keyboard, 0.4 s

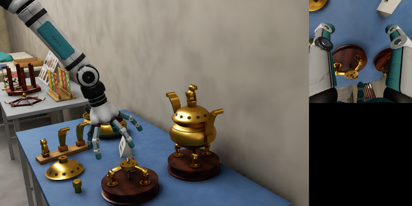R -163 451 1096, 27 96 6, 94 -25 -23, 158, tips 0 -97 141, 91 -29 142, 57 79 142, -57 79 141, -91 -30 142. Base. Camera 587, -2 28 96, 100 6 0

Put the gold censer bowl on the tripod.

> a28 f6 w55 k1 q14 l4 thumb 0 -10 -5 index 16 -6 -7 middle 9 13 -6 ring -9 13 -6 little -16 -6 -7
